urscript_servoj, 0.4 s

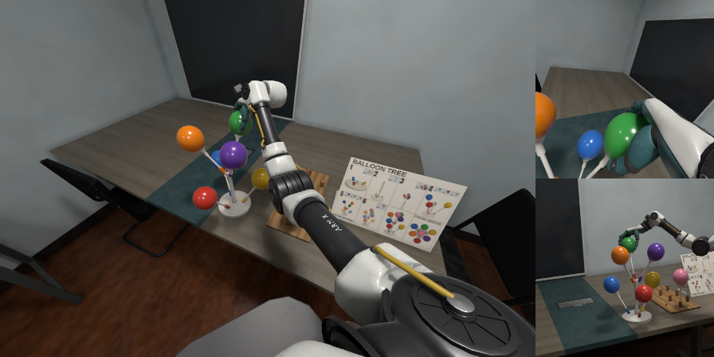R joints 65 6 63 22 -74 10, 743 -212 412, 25 39 -89, 97 -7 24, 81, tips 15 -1 124, 21 94 126, 4 95 125, -13 94 122, -28 90 108. Torso joints 394. Base. Camera 75 -38 750, 65 -30 -69, -42 -91 0
servoj([1.1265, 0.1016, 1.0944, 0.3848, -1.2908, 0.1724])
rq_move(41)
set_thumb([0.015, -0.001, 0.124])
set_index([0.021, 0.094, 0.126])
set_middle([0.004, 0.095, 0.125])
set_ring([-0.013, 0.094, 0.122])
set_little([-0.028, 0.090, 0.108])
set_torso([0.394])
set_base([0.000, 0.000, 0.0000])

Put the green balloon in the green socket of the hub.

servoj([1.0936, 0.0930, 1.1268, 0.3766, -1.2885, 0.1789])
rq_move(46)
set_thumb([0.015, 0.000, 0.124])
set_middle([0.004, 0.094, 0.125])
set_ring([-0.013, 0.093, 0.122])
set_base([0.000, 0.000, -0.0001])
